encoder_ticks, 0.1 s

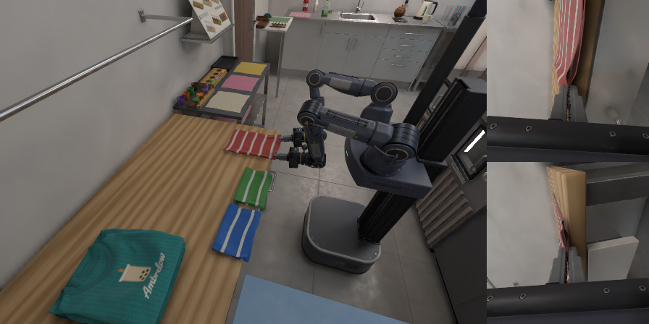R joints 13 86 5 112 -21 -91 -119, 518 -83 828, 96 24 -16, -16 0 -99, 3. L joints -11 89 -4 110 13 -99 78, 519 78 829, 99 0 -16, -16 0 -99, 3. Torso joints 579. Base. Camera 435 988 1650, 20 -69 -69, -96 -28 0
2199,3027,2109,3317,1808,1009,693,3,1923,3064,2002,3294,2199,923,2936,3,579,0,0,2048

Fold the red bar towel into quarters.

2199,3027,2109,3317,1808,1009,693,0,1924,3064,2002,3295,2199,922,2936,0,579,0,0,2048
